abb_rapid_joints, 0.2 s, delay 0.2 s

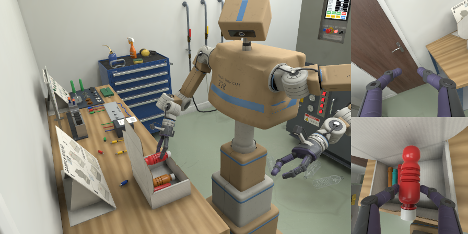R joints 26 15 -30 105 -64 -63 -155, 454 -87 122, 56 34 -76, -7 -89 -45, 40, tips 0 -28 146, 0 28 146. L joints 62 127 -114 144 30 -9 131, 312 478 322, 96 -1 -29, -14 -89 -43, 32, tips 0 25 146, 0 -24 147. Torso joints 630. Base. Camera 884 895 865, -42 -78 -45, -86 51 -7
T_ROB_R: MoveAbsJ [26.1,14.8,-30.1,105.4,-63.7,-63.1,-154.6], vmax, fine, tool0;
T_ROB_R: g_MoveTo 39.7;
T_ROB_R: Set_thumb [0.0,-28.2,146.0];
T_ROB_R: Set_index [0.0,28.1,146.5];
T_ROB_L: MoveAbsJ [62.2,127.0,-114.4,144.3,30.3,-9.4,130.7], vmax, fine, tool0;
T_ROB_L: g_MoveTo 32.1;
T_ROB_L: Set_thumb [0.0,24.9,146.3];
T_ROB_L: Set_index [0.0,-23.8,146.6];
Set_torso [630.4];
Set_base [0.0,0.0,0.0];

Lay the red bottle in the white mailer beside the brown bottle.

T_ROB_R: MoveAbsJ [29.9,5.0,-28.8,98.9,-81.1,-79.6,-148.4], vmax, fine, tool0;
T_ROB_R: g_MoveTo 24.8;
T_ROB_R: Set_thumb [0.0,-19.4,143.9];
T_ROB_R: Set_index [0.0,14.6,143.3];
T_ROB_L: MoveAbsJ [62.1,127.0,-114.3,144.2,30.3,-9.3,130.8], vmax, fine, tool0;
T_ROB_L: g_MoveTo 32.4;
T_ROB_L: Set_index [0.0,-24.2,146.7];
